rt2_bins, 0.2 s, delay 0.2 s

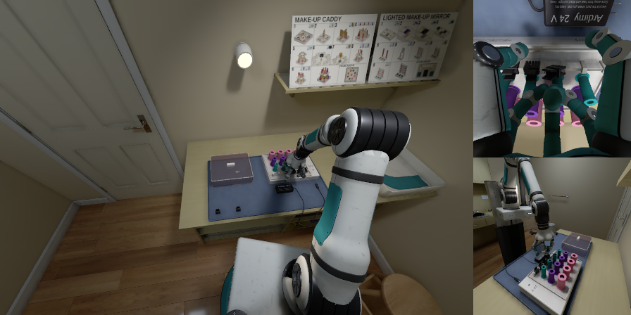R 621 -25 118, 18 5 -98, 60 79 15, 40, tips 0 -61 147, 72 -24 147, 2 0 133, 12 -17 99, -11 -4 140. Base. Camera 19 199 868, 64 10 -76, 16 -99 0

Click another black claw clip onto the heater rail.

0 128 128 128 128 128 128 189 128 128 128 128 128 128 128 128 128 128 128 128 128 128 128 128 128 128
